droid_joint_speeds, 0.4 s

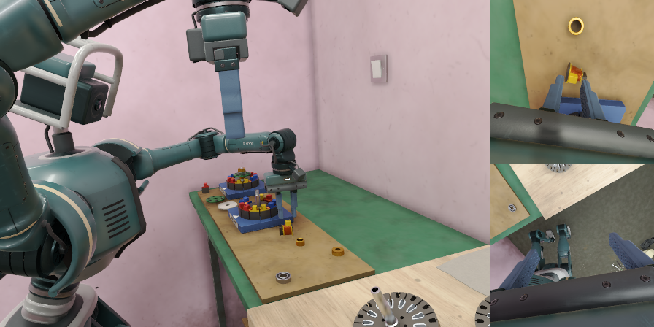R joints -15 144 42 76 -40 112 -155, 385 -298 410, 0 0 -100, 0 -100 0, 110. L joints 92 44 -87 91 -88 95 -37, 504 225 76, 0 0 -100, -99 -11 0, 27. Torso joints 323. Base. Camera 389 -768 465, 1 97 -23, 99 -3 -10

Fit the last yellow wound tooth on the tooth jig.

[0.00, 0.00, 0.00, 0.00, 0.00, 0.00, 0.00, 0.00, -0.07, 0.00, -0.03, 0.01, -0.05, -0.07, 0.00, 0.75, 0.000, 0.000, 0.000, 0.000]
